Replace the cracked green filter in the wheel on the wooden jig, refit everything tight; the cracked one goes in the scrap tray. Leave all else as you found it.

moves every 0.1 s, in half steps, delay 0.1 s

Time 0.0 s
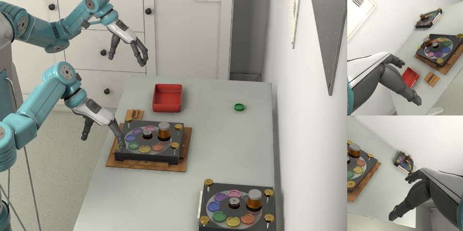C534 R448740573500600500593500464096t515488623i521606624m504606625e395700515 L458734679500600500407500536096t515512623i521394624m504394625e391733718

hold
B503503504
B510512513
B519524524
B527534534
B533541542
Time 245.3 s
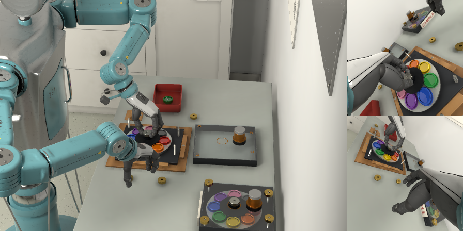C534 R474761561500600500567500574070t515504625i524589626m506589625e401706501 L476769624500600501406499535017t516469624i523436625m506437625e472699698

L502500500500574500500t500476491i498511496m500510496
L502500500500572500500m500509496
L500500500498572500500t500477491e490468534
L500502500500572500500t500476491
L500502500500570500500
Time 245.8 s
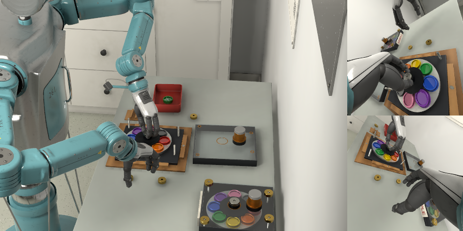C534 R474761561500600500567500574070t515504625i524589626m506589625e401706501 L476769624500600501446500584018t516469624i524436625m506437625e470693710

L498502500500566502500t501474490i498513496m500511495
L500500500500558502500t501473490m500512495e494432456
L502500500500548500500e498468470
L502500498500540498500
L502500498498540500500e508570531
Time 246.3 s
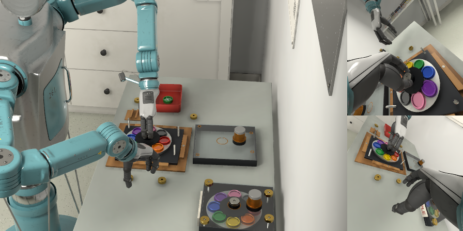C534 R474762561500600500567500574070t515504625i524589626m506589625e401706501 L476769624501600501495499600017t515469624i524436625m506437625e469679706

L502500498500550500500e507596537
L500500498500562500500t500475490m500510496
L498500498500570502500
L498500500500574502500t497476491i498512496m501509497
L498500500500574500500e506536455
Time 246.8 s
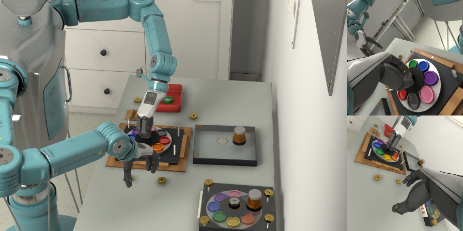C534 R474761561500600500567500574070t515504625i524589626m506589625e401706501 L477769624501600500543500590017t519469624i523436625m505438624e470698710

L496500501500574500500
L496500501500574500500t493477491m500508496
L498500500500572500500e504512433
L500500498502558500500t491477491i499511497
L500500498502540500500t490476490i499512496m500509496
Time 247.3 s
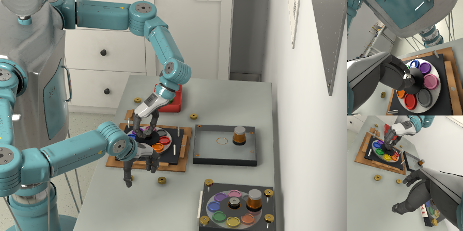C534 R474761561500600500567500574070t515504625i524589626m506589625e401706501 L476769624500600499586500552016t522468624i523437625m506438625e472705697

L500500500500486500500
Lt487477490i498510496m501511495
hold
L499500496t488478491i498509497
hold
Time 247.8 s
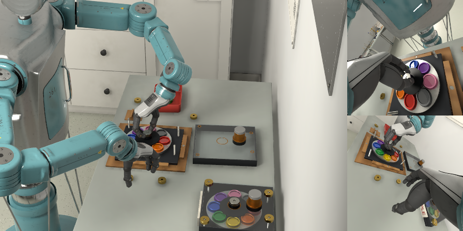C534 R474761561500600500567500574070t515504625i524589626m506589625e401706501 L476769624500600499587500549015t521468624i523438624m506436625e472706696

L500500500500500500500t487476490
hold
Lt487476489
hold
L500500500500500500500
hold
